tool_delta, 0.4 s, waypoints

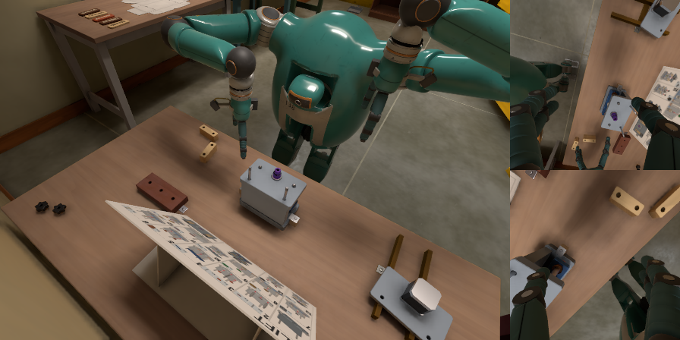R -15 519 586, 1 100 1, -13 0 99, 126, tips 0 -76 146, 12 74 147, -12 74 147. L 285 350 475, 0 100 0, -37 0 -93, 107, tips 0 63 145, 12 -62 146, -12 -62 146. Base. Camera 682, 4 75 66, 100 -6 0

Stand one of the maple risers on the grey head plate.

R521517504500500483484t500512500i500488500m500488500 L499500500500500500501t500501500i500500500m500500500 B500500500
